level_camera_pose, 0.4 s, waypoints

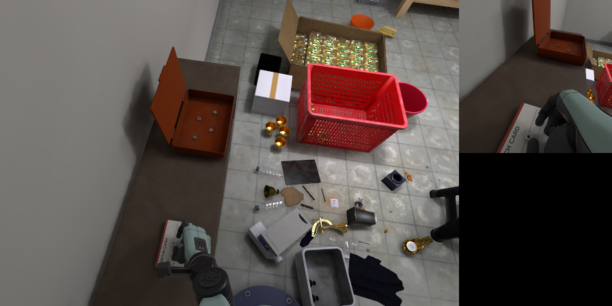R -99 779 146, -52 85 7, 13 0 99, 10, tips 17 29 106, 18 64 108, 6 43 74, -10 40 66, -21 39 60. Camera 807, 5 87 49, 100 -6 0
R475695286448585507513500599010t500500500i500500500m500500500r500500500l500500500

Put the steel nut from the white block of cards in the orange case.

R473700287448585507512500599010t500501500
